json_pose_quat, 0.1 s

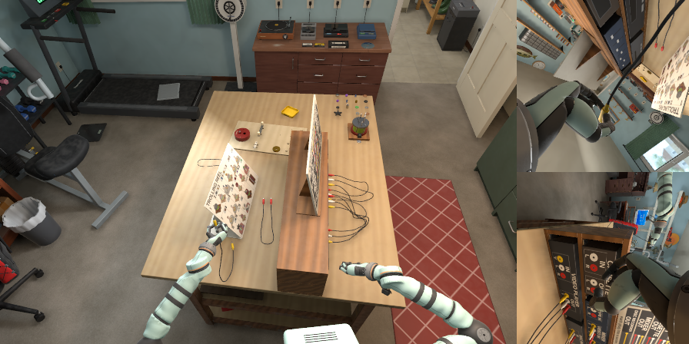R 509 -197 218, 70 0 -71, 0 100 0, 10, tips 15 24 91, 14 56 92, 5 37 62. L 646 325 367, 95 29 -8, -29 96 0, 3, tips 15 -28 90, 15 -48 91, 6 -38 53. Base. Camera -5 111 1413, 65 3 -76, -3 -100 -6
{"right": {"position": [0.509, -0.197, 0.218], "rotation": [0.381, 0.000, 0.925, -0.001], "gripper": 0.010, "thumb": [0.015, 0.024, 0.091], "index": [0.014, 0.056, 0.092], "middle": [0.005, 0.037, 0.062]}, "left": {"position": [0.646, 0.325, 0.367], "rotation": [0.671, -0.106, 0.727, 0.100], "gripper": 0.003, "thumb": [0.015, -0.028, 0.090], "index": [0.015, -0.048, 0.091], "middle": [0.006, -0.038, 0.053]}, "base": [0.000, 0.000, 0.000]}

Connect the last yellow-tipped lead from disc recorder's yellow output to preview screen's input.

{"right": {"position": [0.510, -0.198, 0.218], "index": [0.015, 0.056, 0.091]}, "left": {"position": [0.643, 0.324, 0.411], "rotation": [0.722, -0.088, 0.680, 0.094], "gripper": 0.000, "thumb": [0.016, -0.036, 0.086], "index": [0.017, -0.041, 0.088]}}
